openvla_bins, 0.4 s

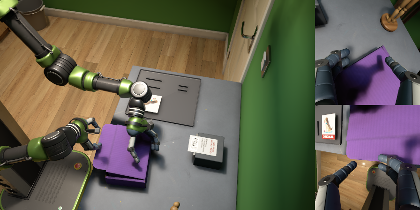R -239 124 1068, 34 29 90, 0 95 -31, 47, tips 0 -33 145, 12 31 146, -12 32 147. L -43 185 1049, 30 93 22, -67 37 -64, 80, tips 0 49 146, 12 -47 146, -12 -48 146. Base. Camera 1062, 0 -60 -80

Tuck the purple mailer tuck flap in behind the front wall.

128 128 128 128 128 128 98 128 128 128 128 129 128 128 128 128 126 145 138 130 136 130 162 128 128 128 128 128 128 128 128 128 128 128 128
